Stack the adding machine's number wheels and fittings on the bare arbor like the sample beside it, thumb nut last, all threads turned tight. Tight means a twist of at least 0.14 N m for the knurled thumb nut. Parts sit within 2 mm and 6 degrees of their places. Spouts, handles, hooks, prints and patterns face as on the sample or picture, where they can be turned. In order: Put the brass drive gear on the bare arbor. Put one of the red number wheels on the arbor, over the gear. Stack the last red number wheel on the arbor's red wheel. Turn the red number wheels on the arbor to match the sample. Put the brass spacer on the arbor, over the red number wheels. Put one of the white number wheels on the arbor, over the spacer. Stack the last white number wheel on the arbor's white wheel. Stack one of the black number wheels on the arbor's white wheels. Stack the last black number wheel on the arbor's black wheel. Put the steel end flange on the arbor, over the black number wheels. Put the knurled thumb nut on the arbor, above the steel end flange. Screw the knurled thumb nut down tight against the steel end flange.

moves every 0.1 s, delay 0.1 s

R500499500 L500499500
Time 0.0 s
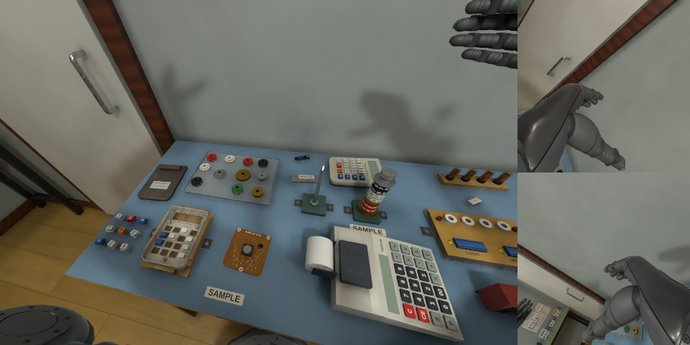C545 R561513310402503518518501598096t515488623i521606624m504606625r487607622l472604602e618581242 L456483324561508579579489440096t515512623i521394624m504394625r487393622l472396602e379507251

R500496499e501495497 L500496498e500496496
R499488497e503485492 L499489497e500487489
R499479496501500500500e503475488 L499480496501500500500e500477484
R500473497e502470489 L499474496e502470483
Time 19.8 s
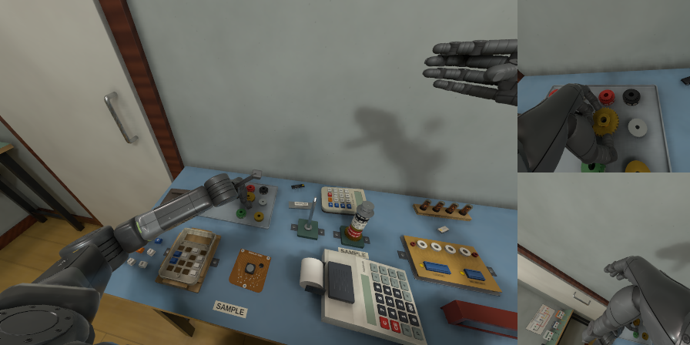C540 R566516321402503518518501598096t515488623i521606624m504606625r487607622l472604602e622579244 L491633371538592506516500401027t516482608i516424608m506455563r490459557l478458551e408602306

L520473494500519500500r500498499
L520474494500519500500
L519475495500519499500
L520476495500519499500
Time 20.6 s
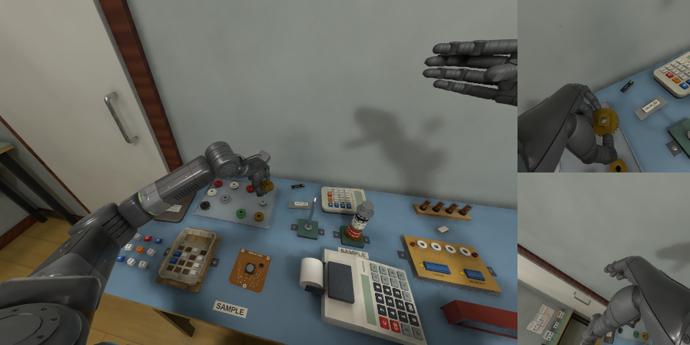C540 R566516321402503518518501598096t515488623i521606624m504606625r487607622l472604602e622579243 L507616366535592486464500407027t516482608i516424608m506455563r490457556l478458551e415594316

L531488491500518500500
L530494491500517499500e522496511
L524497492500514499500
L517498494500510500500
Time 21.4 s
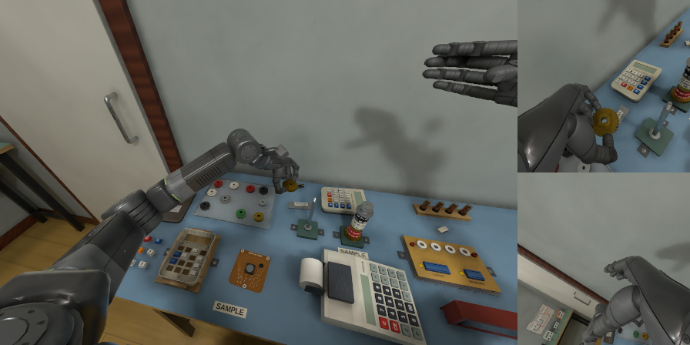C540 R566516321402503518518501598096t515488623i521606624m504606625r487607622l472604602e622579243 L523612361529592475436500423027t516482608i516424608m506455563r490457556l478458551e426592321

L500498498
L503492494
L506484489
L510476483
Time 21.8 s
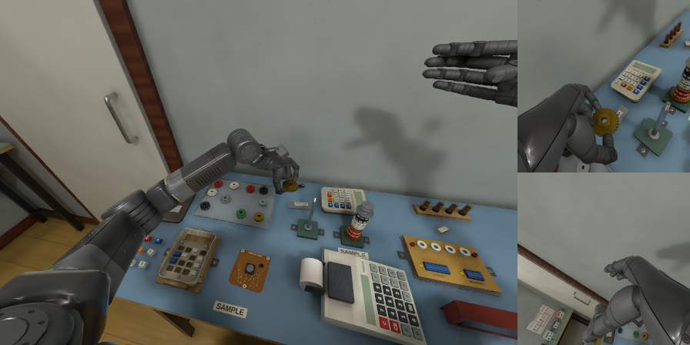C540 R566516321402503518518501598096t515488623i521606624m504606625r487607622l472604602e622579243 L524609359529592475436500423027t516482608i516424608m506455563r490457556l478458551e427592322

L513472478
L515474476
L515479475
L513487478
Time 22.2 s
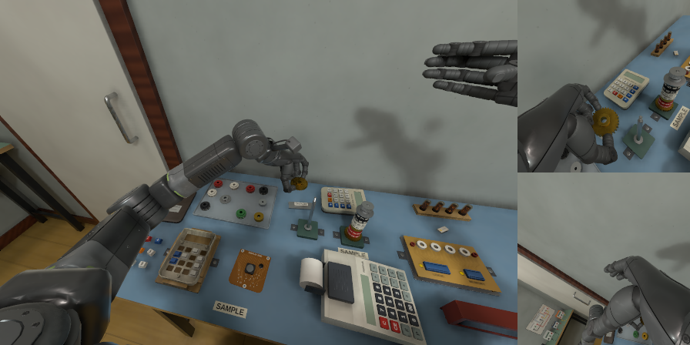C540 R566516321402503518518501598096t515488623i521606624m504606625r487607622l472604602e622579243 L530599350529592476436500423027t516482608i516424608m506455563r490457556l478458551e431589324

L510495483
L505498490
hold
hold
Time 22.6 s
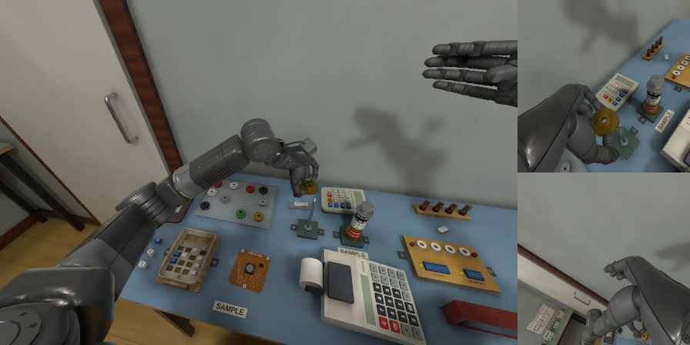C540 R566516321402503518518501598096t515488623i521606624m504606625r487607622l472604602e622579243 L533598345529592475436500423027t516482608i516424608m506455563r490457556l478458551e433589325

L499499500
L500499499
L507502492
L513505486
L510508489
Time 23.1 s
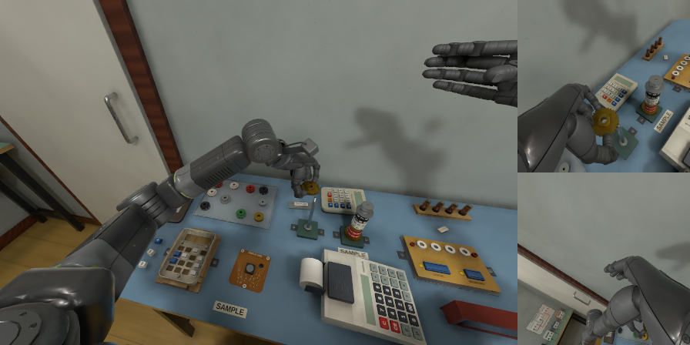C540 R566516321402503518518501598096t515488623i521606624m504606625r487607622l472604602e622579243 L535599343530592475436500423027t516482608i516424608m506455563r490457556l478458551e436590325

L504509496
L499510499
L498512499
L498513500
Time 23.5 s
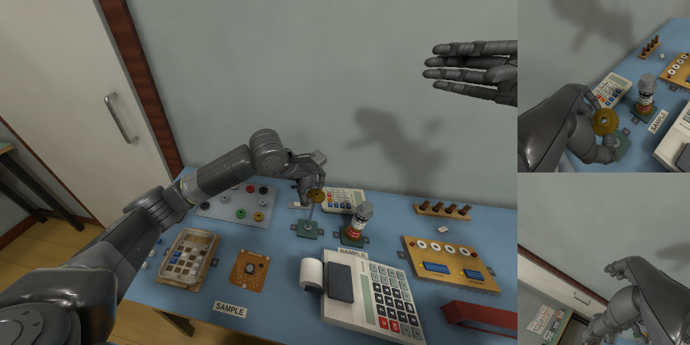C540 R566516321402503518518501598096t515488623i521606624m504606625r487607622l472604602e622579243 L537605341529592475436500423027t516482608i516424608m506455563r490457556l478458551e436593323

L499512500
L499507499
hold
hold
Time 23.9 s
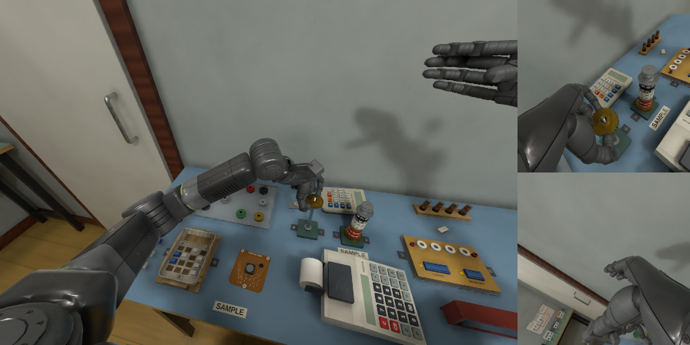C540 R566516321402503518518501598096t515488623i521606624m504606625r487607622l472604602e622579243 L537608341529592475436500423027t516482608i516424608m506455563r490457556l478458551e435595322

hold
L499508500
L500519500
L499529499
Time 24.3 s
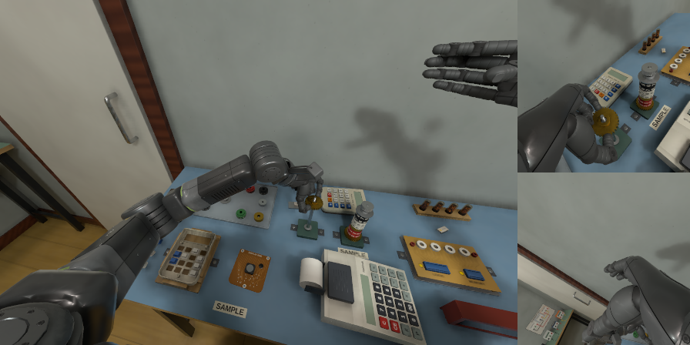C540 R566516321402503518518501598096t515488623i521606624m504606625r487607622l472604602e622579243 L537612342529592475436500423027t516482608i516424608m506455563r490457556l478458551e434596321

L499533499e494512492
L499536499
L499535500
L499532499
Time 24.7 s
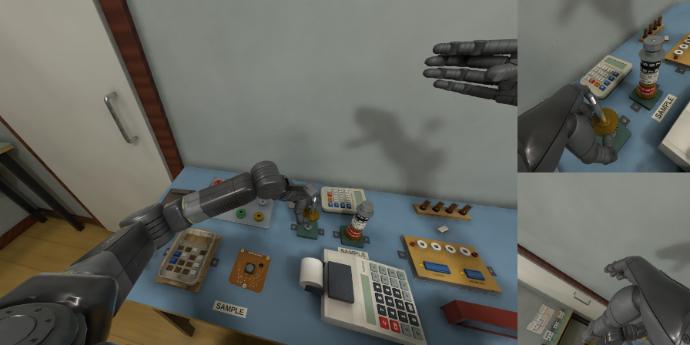C540 R566516321402503518518501598096t515488623i521606624m504606625r487607622l472604602e622579243 L537627341529592475436500423027t516482608i516424608m506455563r490457556l478458551e432602317

L499528499
L500522499
L500516499
L500508499
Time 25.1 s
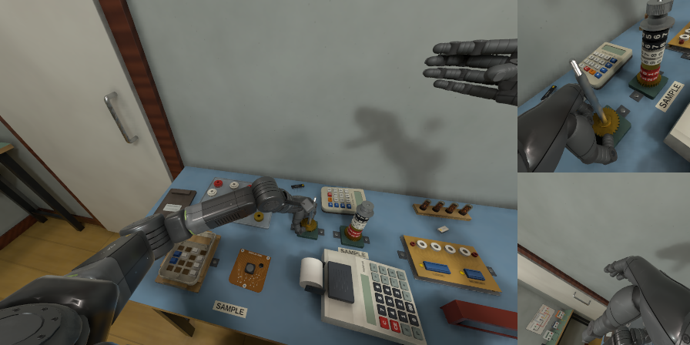C540 R566516321402503518518501598096t515488623i521606624m504606625r487607622l472604602e622579244 L537638342529592475436500423027t516482608i516424608m506455563r490457556l478458551e432606314

Lt502484495i503515495
Lt500494499i501506499
Lt500501500i500499500
Lt499501501
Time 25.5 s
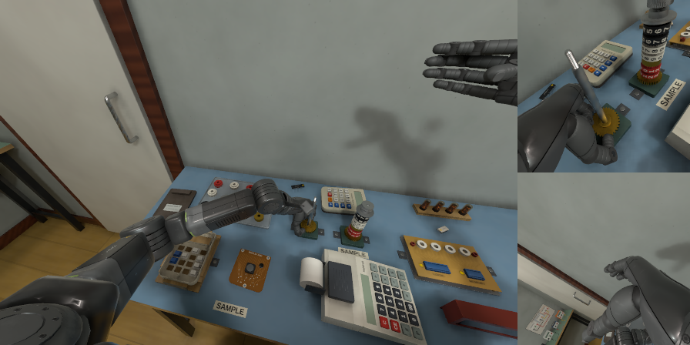C540 R566516321402503518518501598096t515488623i521606624m504606625r487607622l472604602e622579244 L537638342530592475436500423028t516483608i516424608m506455563r490457556l478458551e432606314

Lt499502501i500498500
Lt499503502i499497501
Lt499503503i499497502
Lt500502502m500500501
Lt500501500m500501505r500501502l500500503
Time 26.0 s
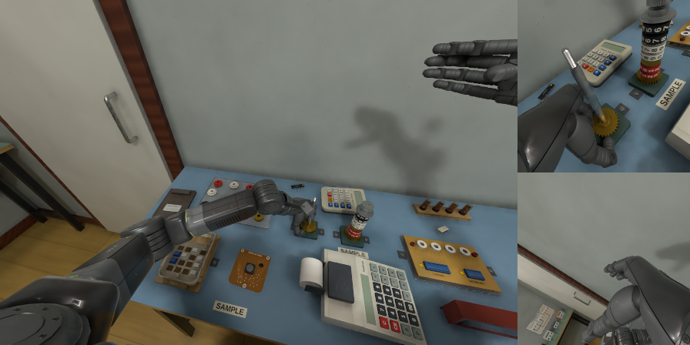C540 R566516321402503518518501598096t515488623i521606624m504606625r487607622l472604602e622579244 L537638341529592475436500423034t515487611i515420610m506455563r490457556l478458551e432606314

Lt501500499i500501500m500500506r500502506l500501503
Lm500500506r500501504l501502506
Lt500499499m500500506r500503504l500501503
Lr500502504l500500503
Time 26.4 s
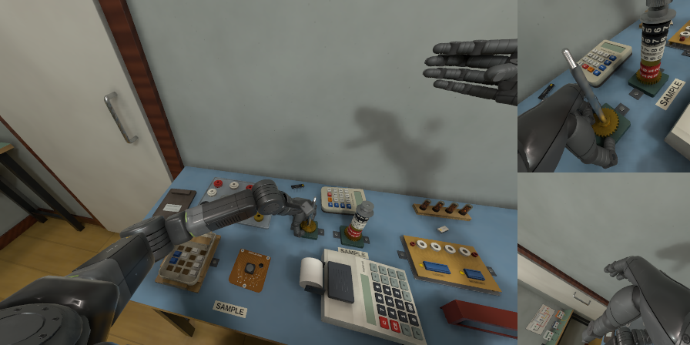C540 R566516321402503518518501598096t515488623i521606624m504606625r487607622l472604602e622579244 L537638342529592475436500423033t515486609i515420610m506456572r490460562l478460557e432606314

L498497500l500500502
L492490505m500500501
L485482511t501498498i501502498m500500501r500499502l501501502
L481477515500495500500t500498500i500502500
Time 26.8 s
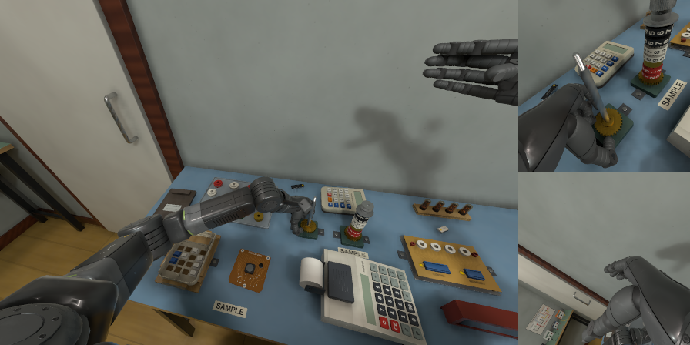C540 R566516321402503518518501598096t515488623i521606624m504606625r487607622l472604602e622579244 L534635344529592475436500423032t515485609i516421609m506456574r490460565l478460559e429604315

L478474516500489500500t501492498i501508498m500500499r500499499l501500499
L475474518500484500500t500497498i500503498m500501500r500500501l500501500
L472475521500482500500t500495499i500505498m500500499r500500499l500500499
L471481523500481500500t500502500i500498500m500500501r500500501l500500501
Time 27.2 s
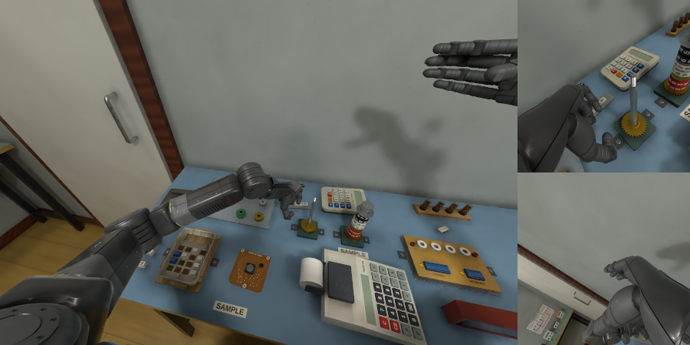C540 R566516321402503518518501598096t515488623i521606624m504606625r487607622l472604602e622579244 L524624352534592482454500411023t516480607i516427607m506457574r490460565l479461559e423600316

L472488522500481500500e486493499
L472493521500481500500
L471495522500481500500t500501499
L471498523500481500500
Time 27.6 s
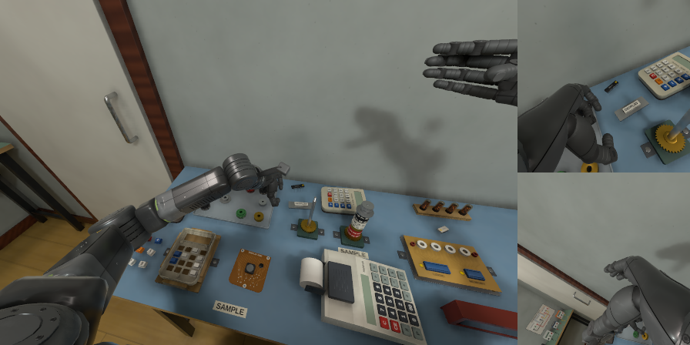C540 R566516321402503518518501598096t515488623i521606624m504606625r487607622l472604602e622579243 L513621363538592492480500402026t516482607i516425608m506456574r490460566l479461560e418598315

L470500524500481500500
L471501523500481500500
L472503522500480500500
L472507522501480500500
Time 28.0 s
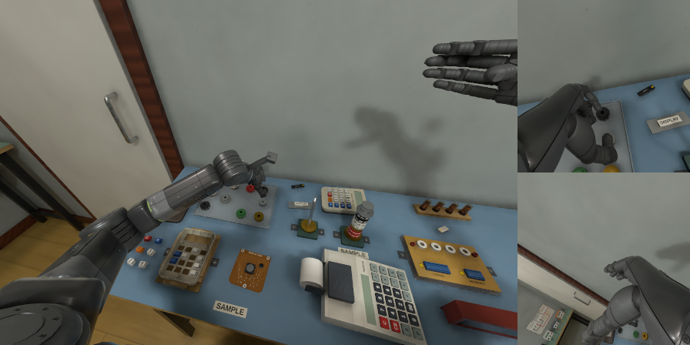C540 R566516321402503518518501598096t515488623i521606624m504606625r487607622l472604602e622579243 L501621373539592503509499400026t516482606i516425608m506456574r490460566l479461560e415599313

L471512522501481500500
L473518521500481500500e498504496
L476523519500482500500e501505497
L482521514500485500500
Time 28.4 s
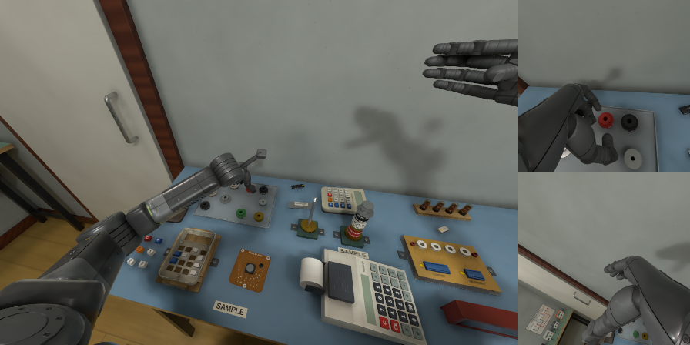C540 R566516321402503518518501598096t515488623i521606624m504606625r487607622l472604602e623579244 L490629383537592514536499407026t516482606i516425608m506456574r490460566l479461560e415600311

L488515509501489500500
L494507504501494500500
hold
hold
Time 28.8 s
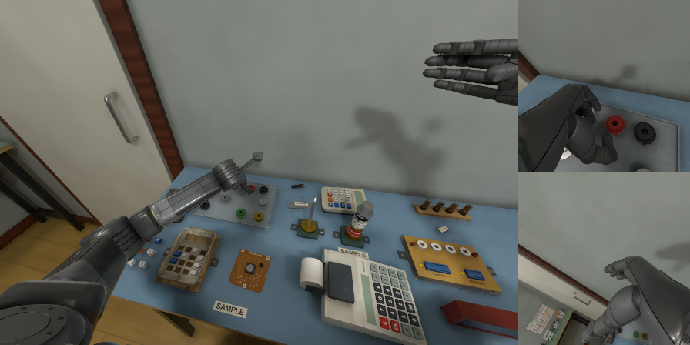C540 R566516321402503518518501598096t515488623i521606624m504606625r487607622l472604602e622579244 L486633386536592518545500411026t516482606i516425608m506456574r490460566l479461560e415602310

hold
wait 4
L505503502
L509509505
L509511505
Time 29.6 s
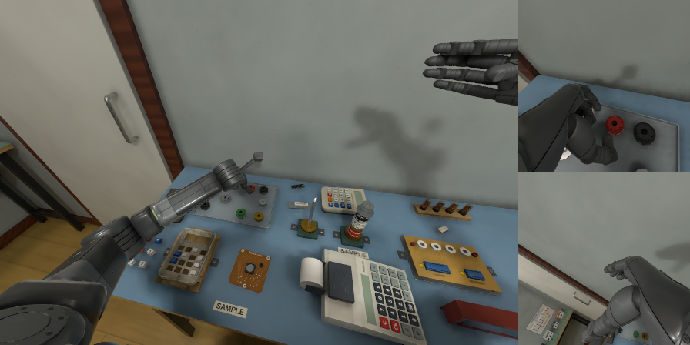C540 R566516321402503518518501598096t515488623i521606624m504606625r487607622l472604602e623579244 L488635387536592518545500411026t516482606i516425608m506456574r490460566l479461560e418603311

L506511503
L503510501
L500510500
L500506499500500500500
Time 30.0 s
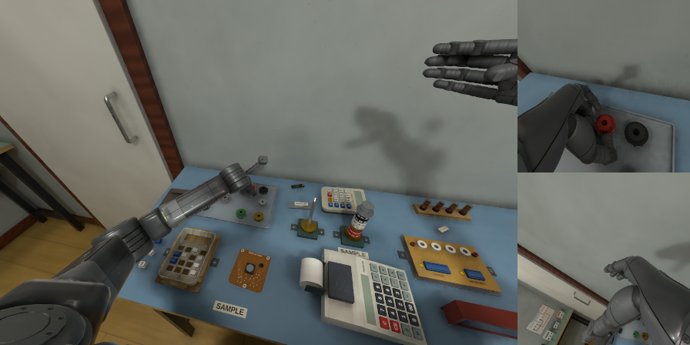C540 R566516321402503518518501598096t515488623i521606624m504606625r487607622l472604602e622579243 L490640388535592518545500411026t516482606i516425608m506456574r490460566l479461560e420605311

L500501499
hold
Lt500498500i500503500
Lt501492500i501508500
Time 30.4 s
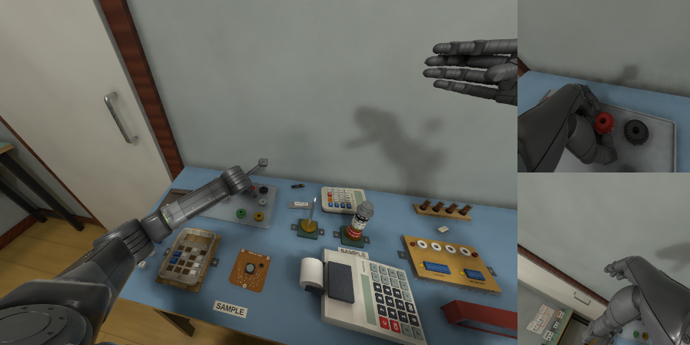C540 R566516321402503518518501598096t515488623i521606624m504606625r487607622l472604602e622579243 L490641388535592518545500411026t516481606i516425608m506456574r490460566l479461560e420605310

Lt501489500i501511500
Lt501491500i500505500
Lt500501500i501502499
Lt500498498i502508496m500500497r500500498l500500498
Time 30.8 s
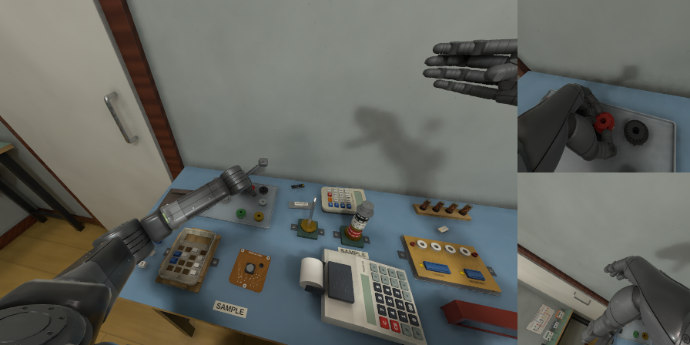C540 R566516321402503518518501598096t515488623i521606624m504606625r487607622l472604602e622579244 L490641388535592518545500411017t517476607i517430609m506456574r490460566l479461560e420605311

Lt500492496i502513494r500500497
Lt500489495i502512494m500500497r500500497l501500497
Lt500486495i502515494m500500497r500500497
Lt500485494m500500497r500500497l501499498
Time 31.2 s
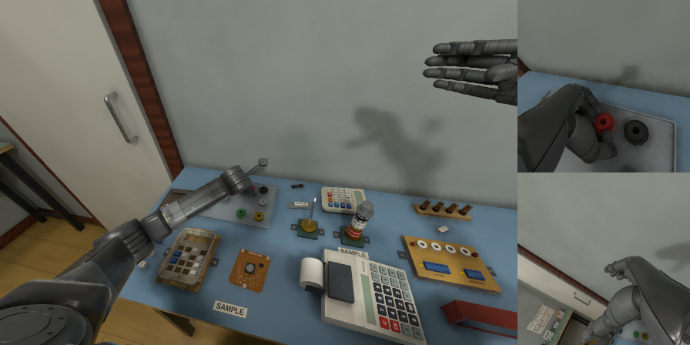C540 R566516321402503518518501598096t515488623i521606624m504606625r487607622l472604602e622579243 L490641388535592518545500411018t518477607i517432607m506456570r490460562l479461557e420605311

Lm500500497r500500497l500500498
Lm500500497r500500497l500500498
hold
Lm500500497r500499497l500499498
hold
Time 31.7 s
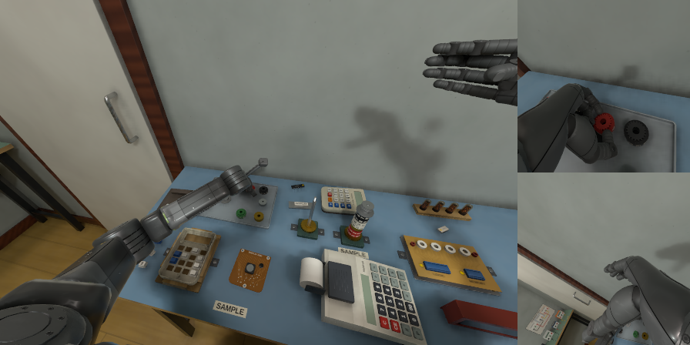C540 R566516321402503518518501598096t515488623i521606624m504606625r487607622l472604602e622579244 L490641388535592518545500411017t518477607i517432608m506456566r491460559l479460554e420605311

hold
L500492498m500499498r499499499l500499498
L502484497500502500500
L508476493500507500500
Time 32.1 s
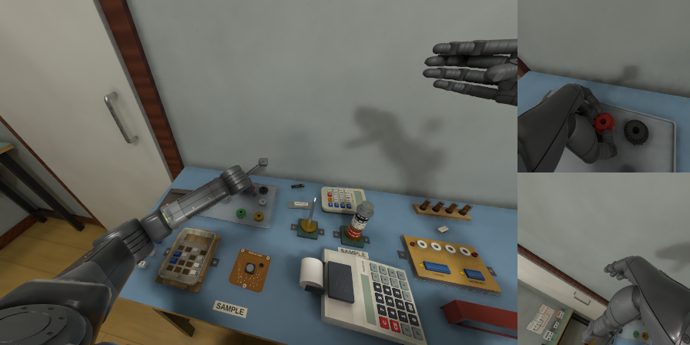C540 R566516321402503518518501598096t515488623i521606624m504606625r487607622l472604602e622579243 L490639388535592517545500411017t518476607i517432608m506456564r490459557l478459552e420604311

L513473487500512500500r500498499
L518470481500515500500e494488506
L520467479500517500500
L522465479500518500500
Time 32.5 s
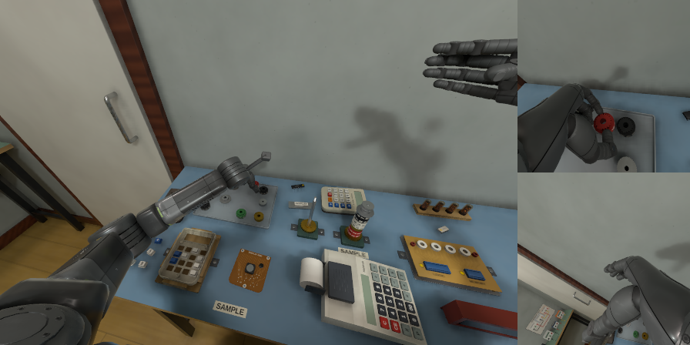C540 R566516321402503518518501598096t515488623i521606624m504606625r487607622l472604602e622579243 L497628382538592511528500404018t518476607i517432608m506455563r490457556l478459551e418600313

L522465479500518500500
L522465478500519500500
L522465478500519499500
L522467479499518499500
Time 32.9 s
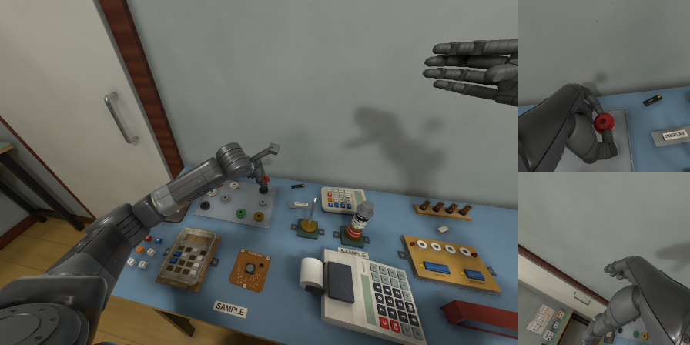C540 R566516321402503518518501598096t515488623i521606624m504606625r487607622l472604602e622579243 L506613372539592501501500400018t518476607i517432609m506455563r490457556l478459551e419595317

L523470478499518500500
L523473478500518500500
L525476476500519500500e511489510
L528482473500519500500
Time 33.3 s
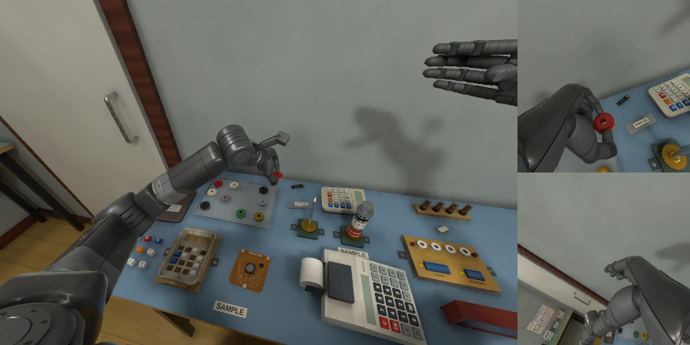C540 R566516321402503518518501598096t515488623i521606624m504606625r487607622l472604602e622579243 L516601363538592490475500403018t518476607i517432609m506455563r490457556l478459551e424591321

L531487470500518500500
L531492470500517499500
L530496471500517499500
L524499476500514500500t499486494i503516492
